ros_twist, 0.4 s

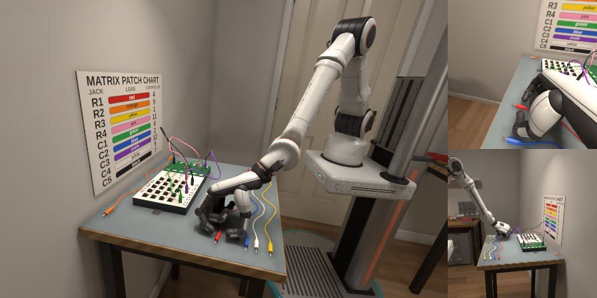R 579 427 8, 11 48 -87, 97 -25 -1, 15, tips 24 39 155, 25 89 157, 9 62 105, -14 57 94, -30 55 84. Base. Camera 587 861 413, 0 -94 -34, -100 -3 9

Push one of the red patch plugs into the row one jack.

twist: {linear: {x: 0.000, y: -0.002, z: -0.022}, angular: {x: 0.00, y: 0.00, z: 0.00}}
gripper: {position: 0.010}
thumb: {thumb_x: 0.001, thumb_y: 0.008, thumb_z: -0.001}
index: {index_x: -0.002, index_y: -0.005, index_z: 0.001}
middle: {middle_x: 0.000, middle_y: 0.000, middle_z: 0.000}
ring: {ring_x: 0.000, ring_y: 0.000, ring_z: 0.000}
little: {little_x: 0.000, little_y: 0.000, little_z: 0.000}
cmd_vel: {linear: {x: 0.000, y: 0.000}, angular: {z: 0.000}}
